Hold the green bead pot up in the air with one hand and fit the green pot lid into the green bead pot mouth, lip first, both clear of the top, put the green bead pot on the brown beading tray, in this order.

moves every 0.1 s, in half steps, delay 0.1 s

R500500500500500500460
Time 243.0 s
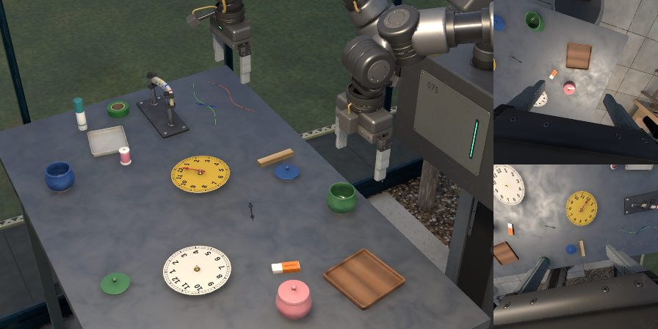C537 R486730639500600500449500586110e527664687 L549726544500600500551500414110e620648536

R497502507500500500460 L503504504502496498500
R492506515500500500460 L503512510505490493500
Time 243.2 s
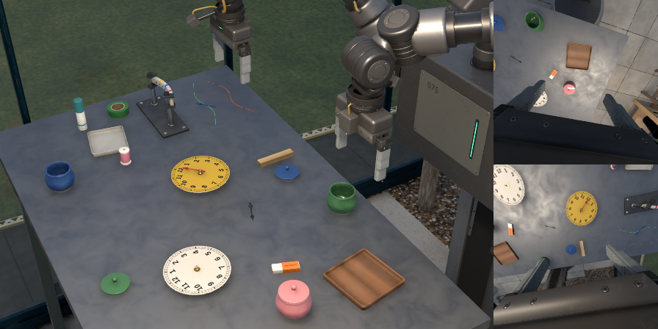C537 R486730639500600500449500586105e527664687 L549726544501600500552500415110e619648536

R484514531500500502460e509498521 L507528521510480486500
R475524550498500502460e517496530 L511546535517468477500
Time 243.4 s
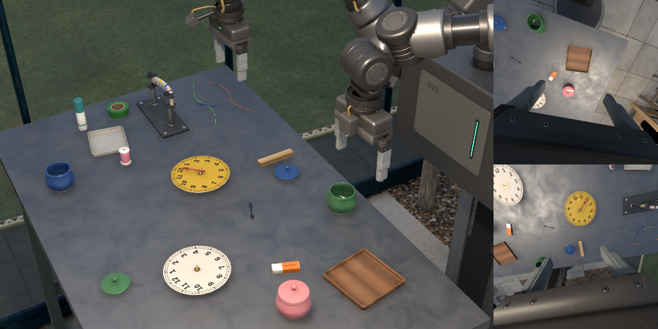C537 R485731641500600500449500586083e527664687 L549727545503600503556500417110e618649535

R469530563498500502460e512504537 L516562550524458472500
R464532568498500502500e504512540 L515574560532450469500
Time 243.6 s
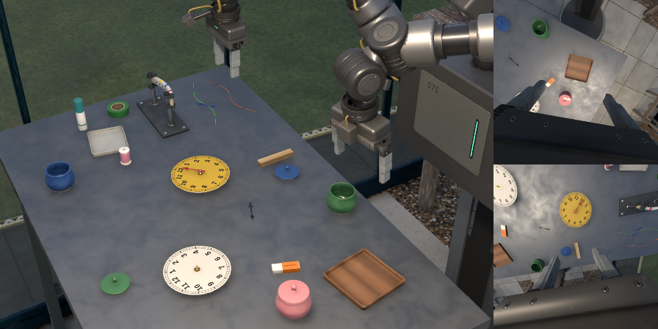C537 R482734647499600499449500586054e528664690 L551733550512599510566500425110e614651531

R462532568498500502500e503510536 L514578565540444470500
R464530568499500504500e503512536 L512578565543442473500
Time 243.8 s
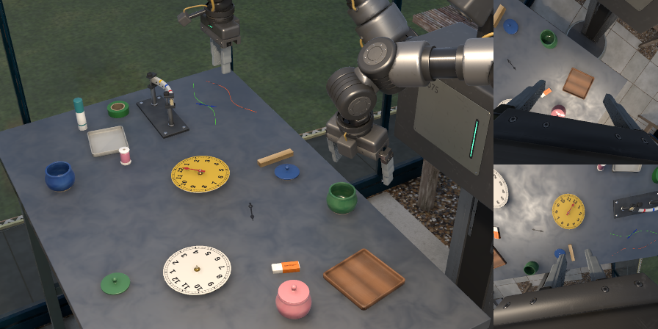C537 R477738657498600498449501586036e529666697 L553743559521593530583500444110e605664514

R466530568 L512578565545442479500
R466530570 L510576567548442485500
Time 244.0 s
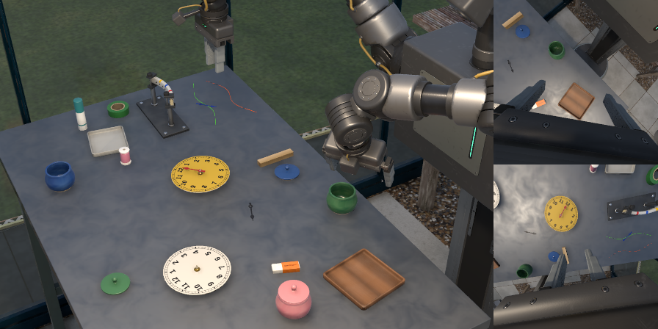C537 R474741662497600498449500586036e529666699 L554750564521588544591499458110e602670507

R464532572499500504500 L506576568551442490500
R464532570 L502578568552442494500e508656404
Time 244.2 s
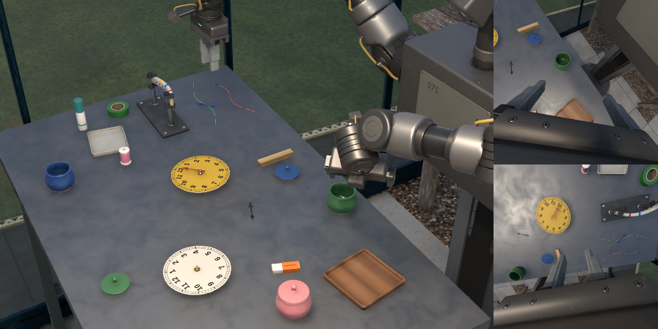C537 R470744670496600497449500586036e528669702 L555758571514577562598500478110e600686493

R466532570 L498582571548446499500e502650433
R466532570500500502500 L497590573543452502500e488646463
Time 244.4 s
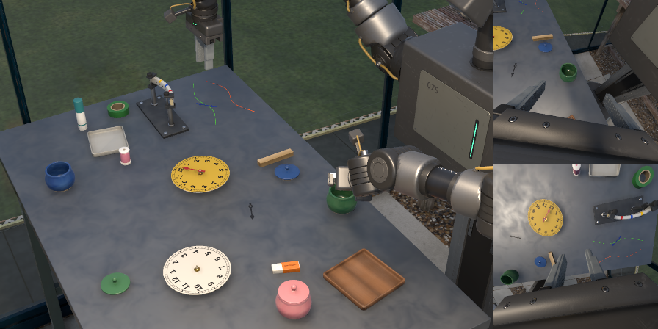C537 R467748677495600497449501586036e528672706 L555767578501565576600500499110e600702483

R470528559499500504500 L494590568529468504500e473626492
R475522548 L491586560514484502500e460602514
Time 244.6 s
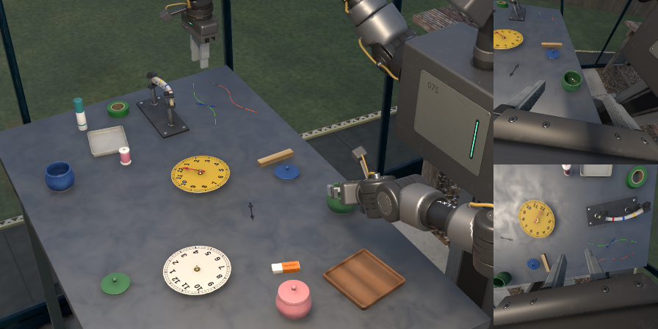C537 R463752686494600496449501586036e526676710 L554779588486552584599500516110e597724478

R484512531 L491568548504494501500e461568522
R490508518 L495550533502498502500e471544521
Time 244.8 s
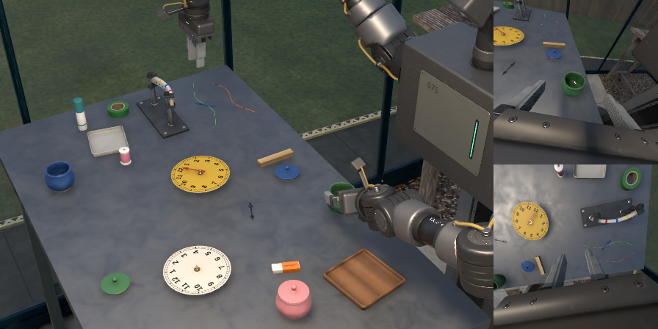C537 R461753689494600496449501586036e526677711 L553785592485551585598499518110e595728480

R497502509 L499530518
L499516508
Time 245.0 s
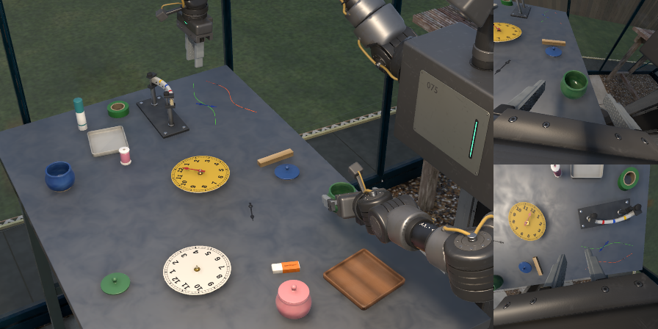C537 R460754691494600496449500586036e525678711 L553790595484550585598500518110e591733482

L499508504
hold
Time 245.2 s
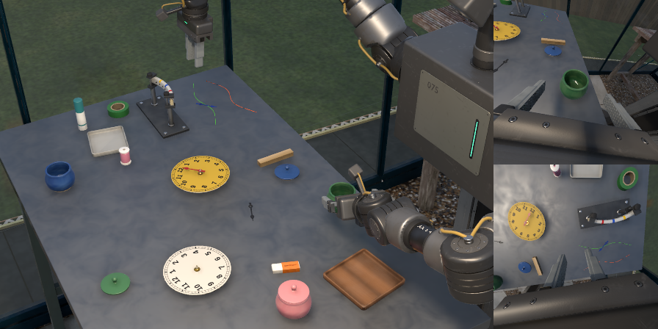C537 R460754691494600496449500586036e525678711 L553791596484550585598500518110e590735483

hold
hold
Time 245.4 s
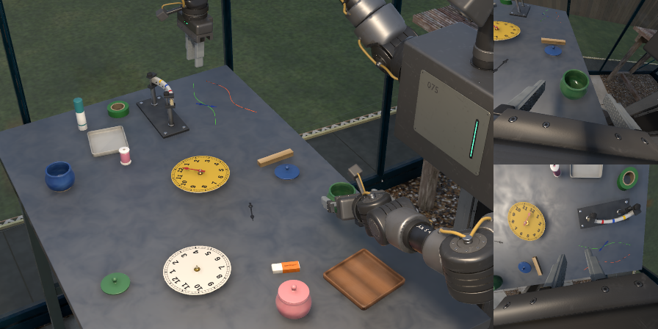C537 R460754691494600496449500586036e525678711 L552791596484550585598500519110e590735483

hold
L500502500500500500490
L499510508
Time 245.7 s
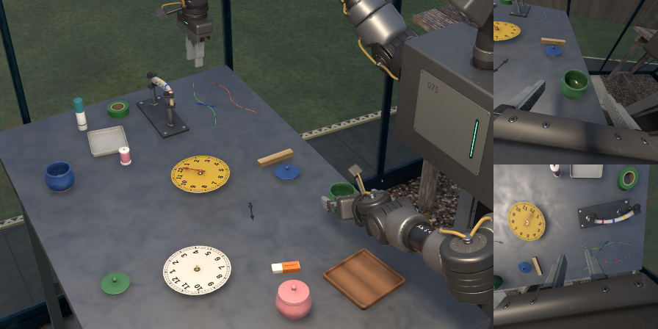C537 R460754691494600496449500586036e525678711 L552791596484550585598500518110e590735483

L497520519
L493532535
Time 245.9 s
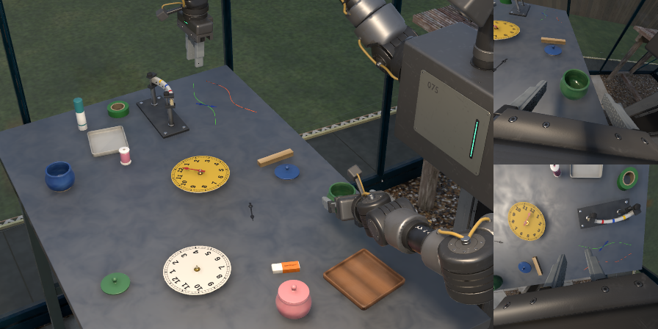C537 R460754691494600496449500586036e525678711 L552793598484550585598500519100e589737485

L491544548
L489544550
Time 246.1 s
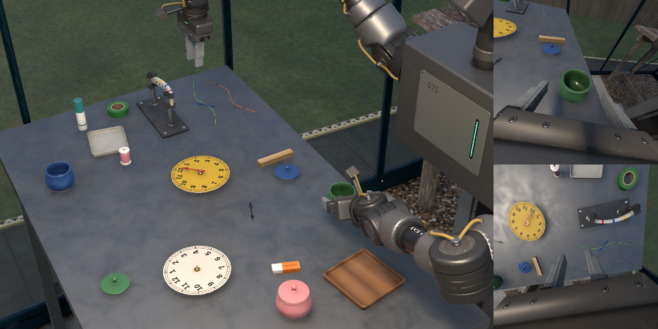C537 R460754691494600496449500586036e525678711 L551797601484550585598500518100e587739486

L493536546
L495526535
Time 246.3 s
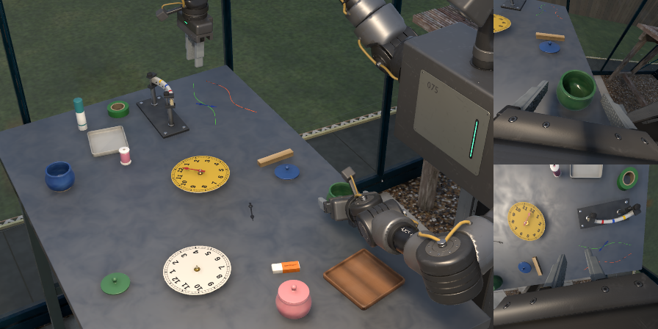C537 R460754691494600496449500586036e525678711 L550801607484550585598500518100e583744491

L496520525500500500460
L498510512500500500460
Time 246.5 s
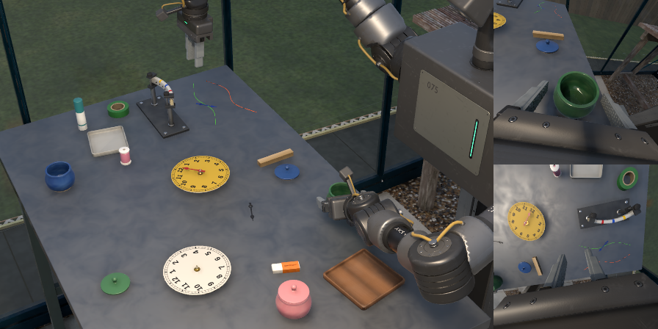C537 R460754691494600496449500586036e525678711 L550804611484550585598500518100e580748495

L501502504500500500460
L500500500500500500460
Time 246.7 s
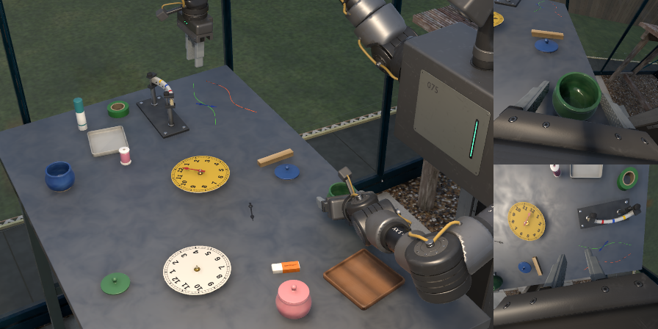C537 R460754691494600496449500586036e525678711 L550805611484550585598500518081e580749496

L500500500500500500460
L500500498500500500490
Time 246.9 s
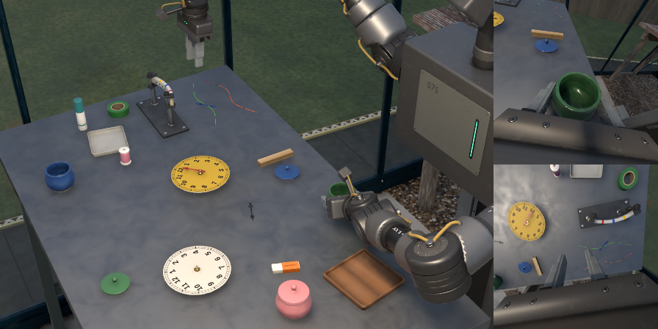C537 R460754691494600496449500586036e525678711 L550805611484550585598500518072e579749496

L500498498500500500490
L500486500500500500490
L500468500e496468499
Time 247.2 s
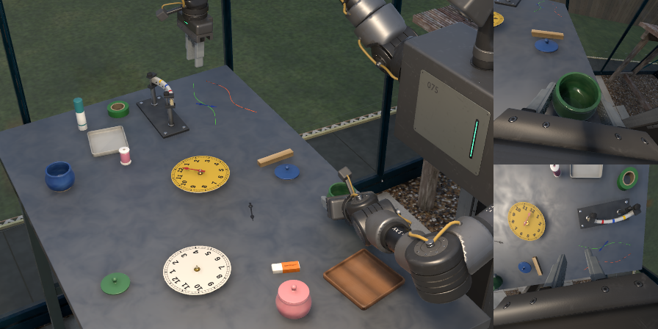C537 R460754691494600496449500586036e525678711 L549805611484550585598500518072e580749496

L500438500
L498412502500498500500
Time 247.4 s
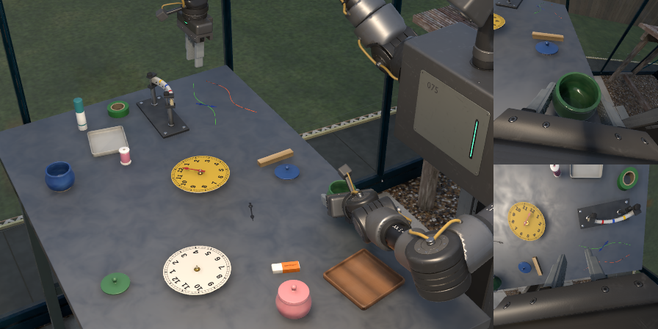C537 R460754691494600496449500586036e525678711 L549800611484550585598500518072e579743495

L477396507500494500500
L450396516500490500500
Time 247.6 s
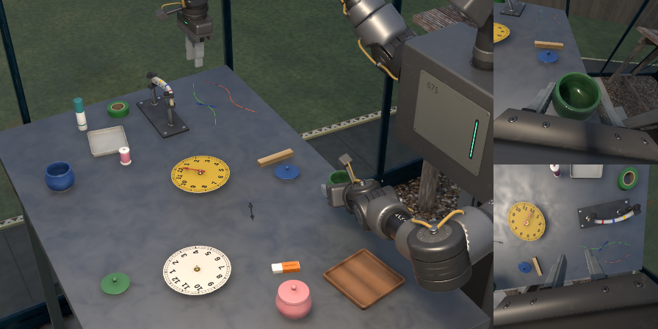C537 R460754691494600496449500586036e525678711 L549790612483550585598500520072e579734495

L417420528500484500500e474432540
L388446537500476502500
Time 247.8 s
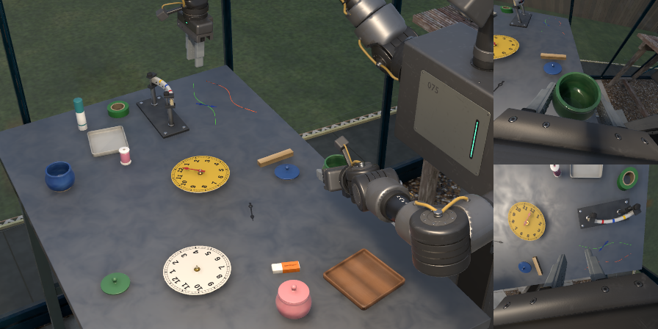C537 R460754691493600496449500586036e525678711 L544782613481550584597499522072e578730497

R498500500 L375466541500472502500
L372476539500472502500
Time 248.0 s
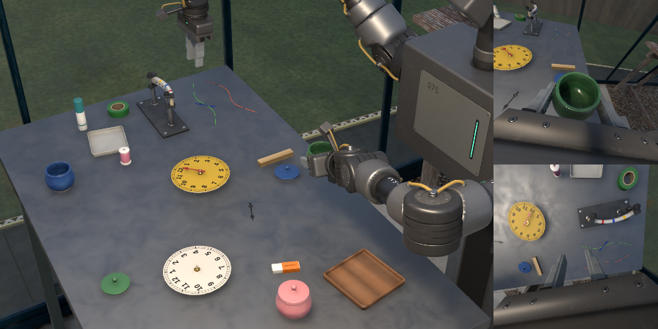C537 R460754691494600496449500586036e525678711 L529775618472550582595500532072e572724507

L386484535500474500500
L401488529500478500500
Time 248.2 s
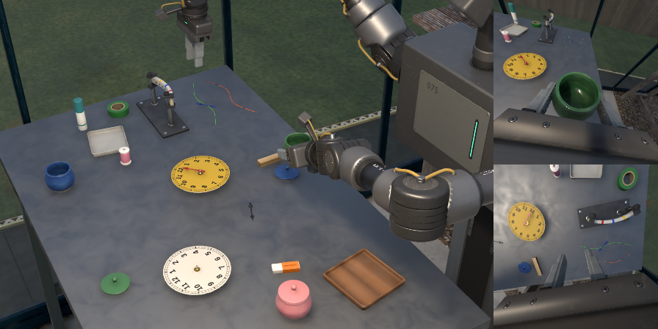C537 R460754691494600496449500586036e525678711 L519773621466550580592500539072e569724511

L428492521500482502500
L455494513500488502500
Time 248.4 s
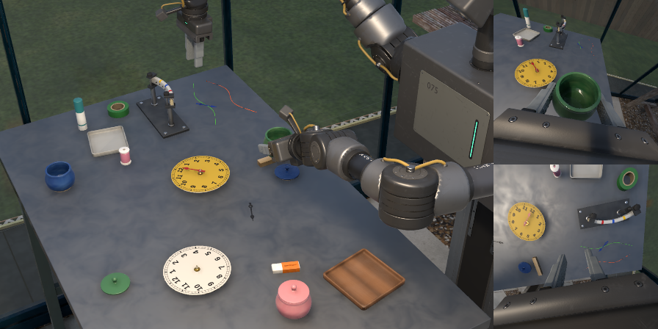C537 R460754691494600496449500586036e525678711 L509772625460551577589499546072e566723518

L480496503
hold
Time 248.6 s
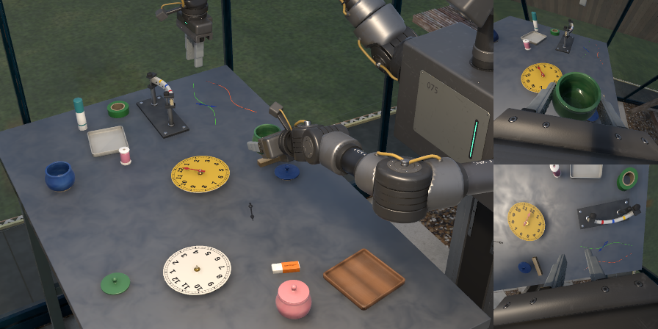C537 R460754691494600496449500586036e525678711 L503771627456550575586500551072e565724521

L500500498
hold
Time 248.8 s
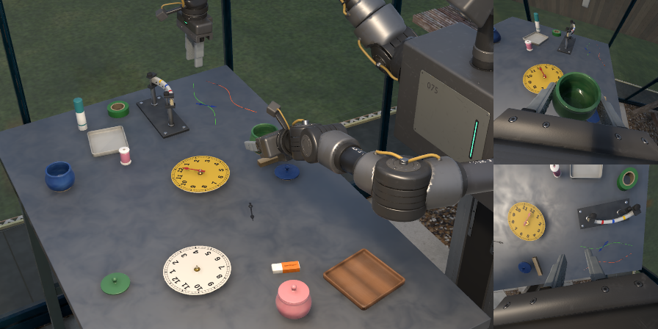C537 R460754691494600496449500586036e525678711 L503771626456550574586500551072e565723521

hold
B500500505
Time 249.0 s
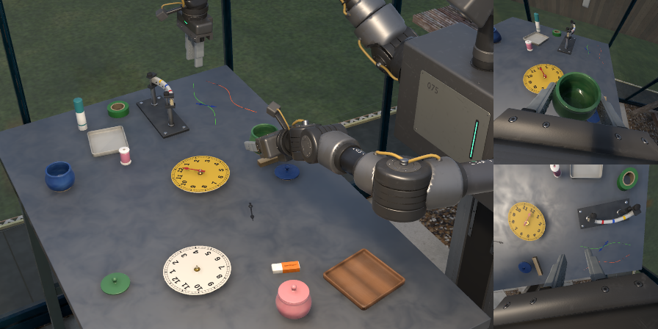C537 R460754691494600496449500586036e525678711 L502771626456550574586500551072e565724522

B500500515
B500500527
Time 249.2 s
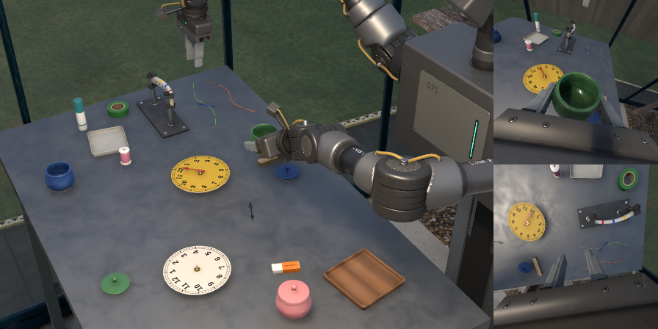C537 R459754689494600496448500585036e524678709 L502771625455550574586500552072e566724520

R501498494 B500500537
B500500546
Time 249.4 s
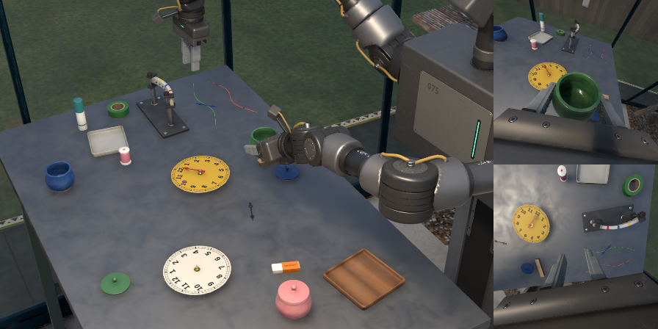C537 R456754681494600495444500583036e519678702 L502771619452550572583500556072e572724517

R499500496 L501498496 B500500555
B500500562
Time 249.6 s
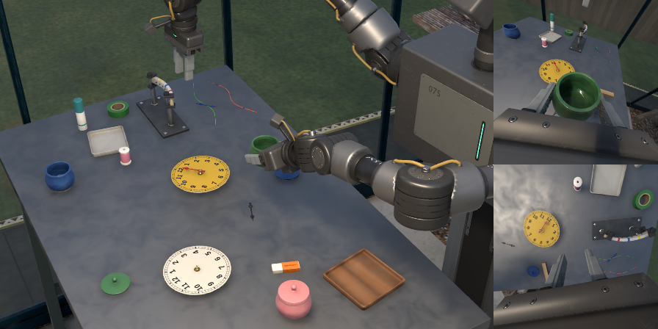C537 R452754667494600495438500578036e512678692 L503771609446550568579500562072e581724512

B500500568
R502498498 B500500573
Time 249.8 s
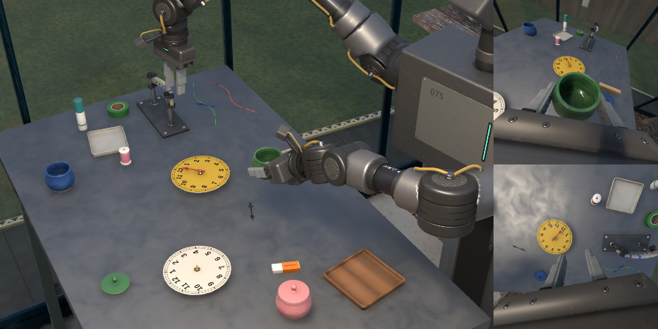C537 R449754653495600495433500574036e509678686 L504771599442550564574500567072e586724509

B500500576
B500500577
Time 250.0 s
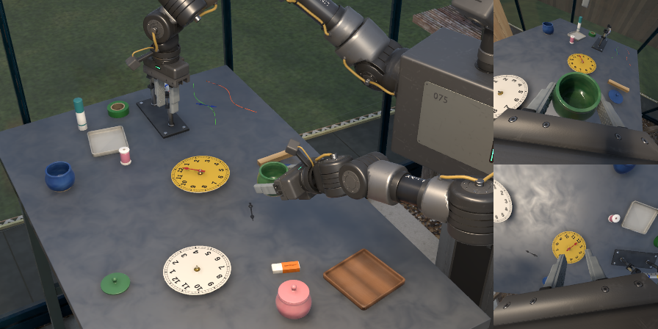C537 R446754626495600494423500563036e499678664 L508771581433550555564500577072e606724502

L502500500 B500500578
B500500576
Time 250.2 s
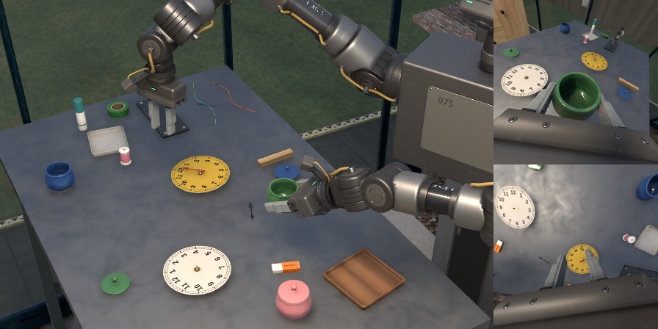C537 R446754609496600494417500556036e497678655 L512771569429550549556500583072e613724501

B500500575
B500500570
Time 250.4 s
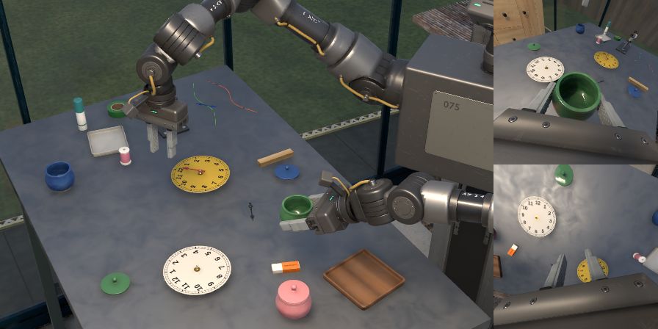C537 R450754582497600493410500544036e493678631 L521771552422550538544500590072e634724499

B500500564
B500500557
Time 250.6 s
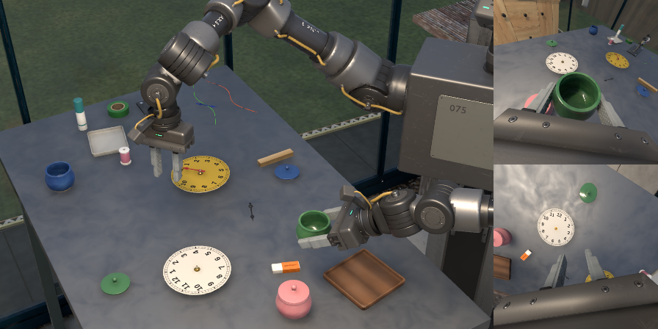C537 R455754562498600493406500534036e492678616 L529771540419550529534500594072e646724499

B500500549
B500500540
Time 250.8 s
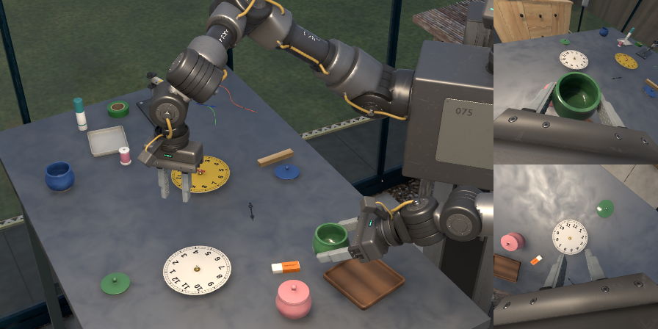C537 R460754547498600493403500526036e493678605 L536771532416550522526500597072e655724500

R499500504 L499498504 B500500531
B500500519
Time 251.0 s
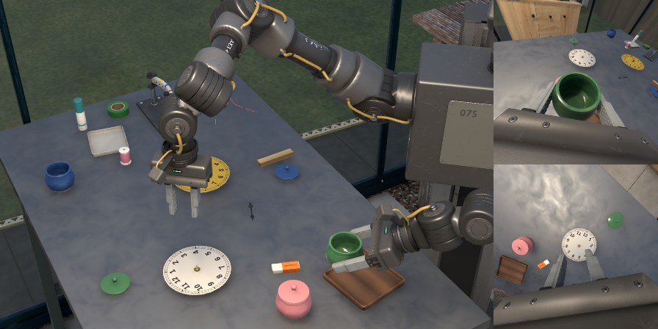C537 R465754537499600493402500520036e494678598 L541771526415550518520500598072e661724502

R499500504 B500500509
R499500504
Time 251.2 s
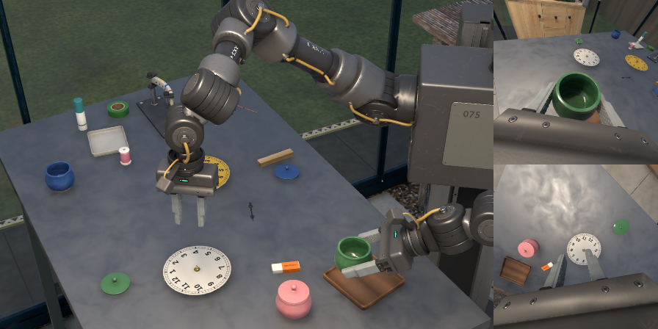C537 R466754534499600493402500518036e494678597 L543771524415550516518500598072e663724502

L498500502
hold
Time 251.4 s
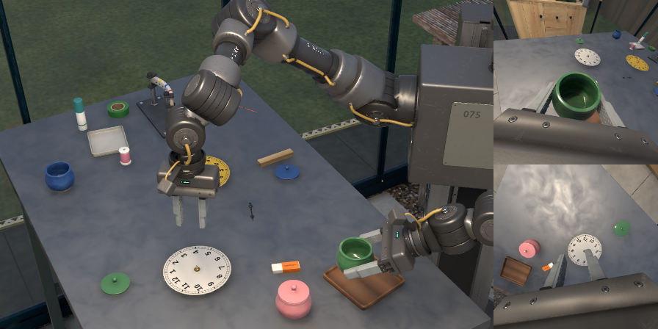C537 R467754534499600493402500518036e494678596 L543771524415550515518500598072e663724502

hold
hold
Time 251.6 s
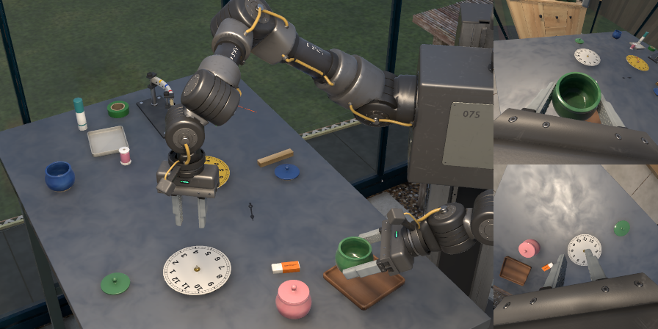C537 R466754534499600493402500518036e494678597 L543771524415550515518500598072e663724502

hold
R488504504
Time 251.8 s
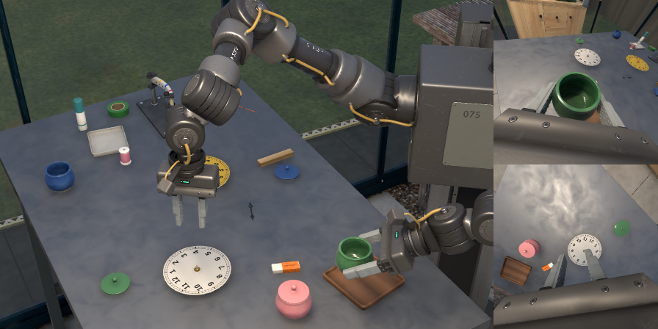C537 R467754534499600493402500518036e494678597 L543771524415550515518500598072e663724502

R475510508
R451520513498500500500
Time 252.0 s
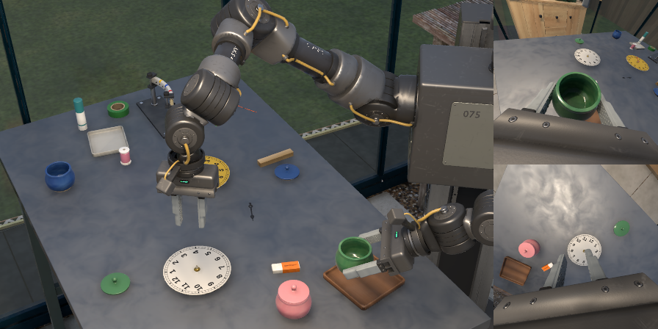C537 R465755534499600493402500518036e493679596 L543771524415550515518500598072e663724502

R430530517496500501500
R408540522496500501500
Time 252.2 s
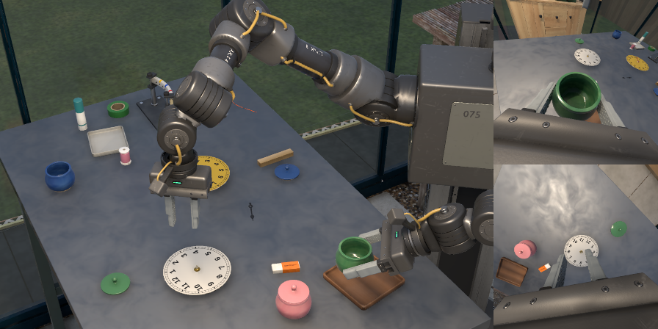C537 R461756535499600492402500518036e493680597 L543771524415550515518500598072e663724502

R393544528496500503500
R389546529496500503500
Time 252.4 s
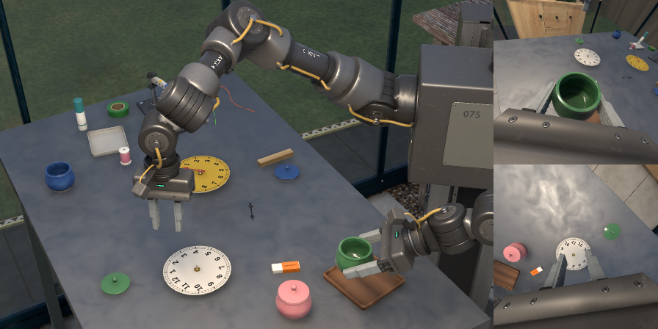C537 R448762539499600490402501518036e489686595 L543771524415550515518500598072e663724502

R391548526494500503500
R399560525
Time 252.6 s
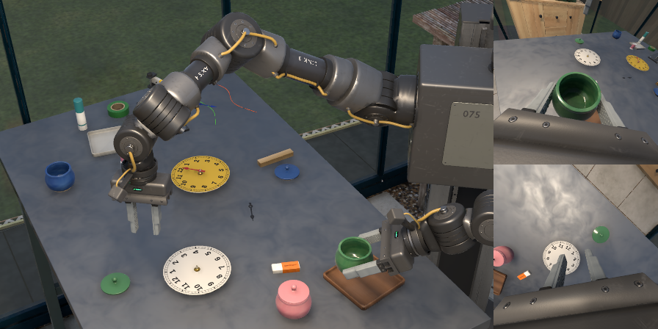C537 R440765541499599489402501517036e488688593 L543771524415550515518500598072e663724502

R410574521496500503500
R440588515
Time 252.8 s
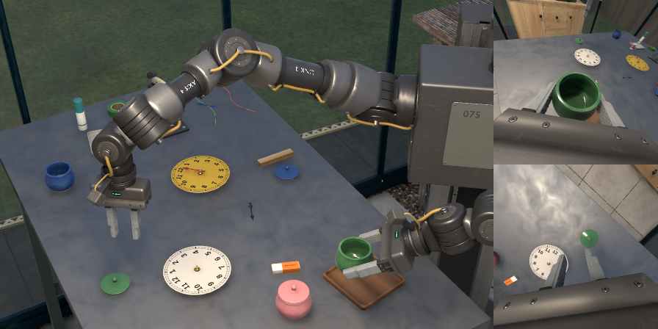C537 R429771544498599488402501517036e485695589 L543771524415550515518500598072e663724502

R473590506
R494570501
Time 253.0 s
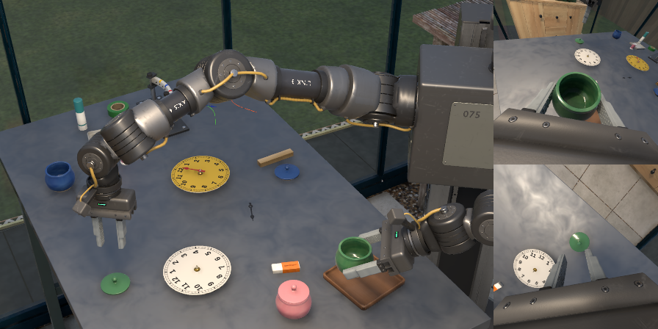C537 R421783546498599487402500517036e481706586 L543771524415550515518500598072e663724502

R500546500
R502526500
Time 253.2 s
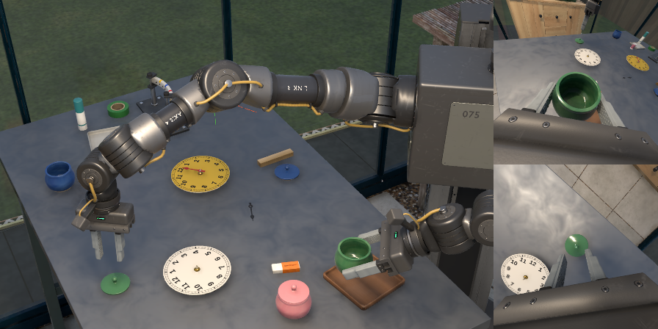C537 R420789546498599487402500517036e481708587 L542771524415550515518500598072e663724502

R502514500
hold
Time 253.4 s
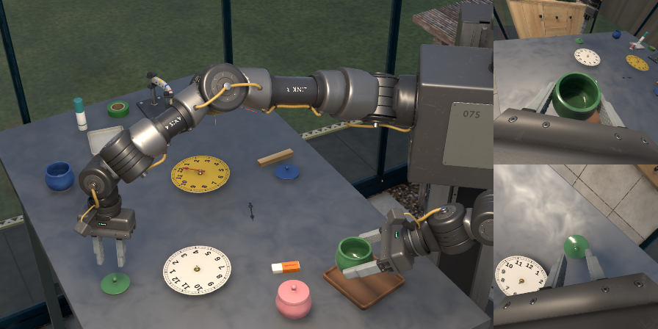C537 R420793546497599487402500517036e480710587 L543771524415550515518500598072e663724502

hold
hold
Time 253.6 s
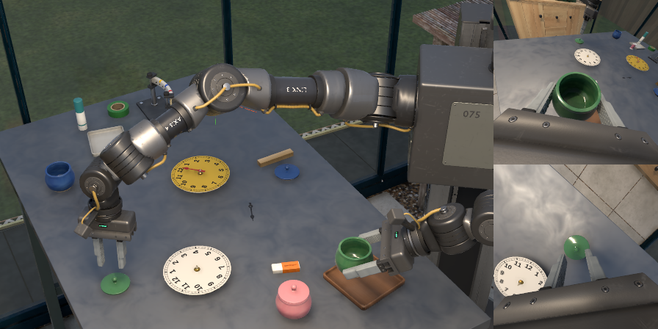C537 R420793546498599487402500517036e480710587 L543771524415550515518500598072e663724502

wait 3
R502498500
R502498500
hold
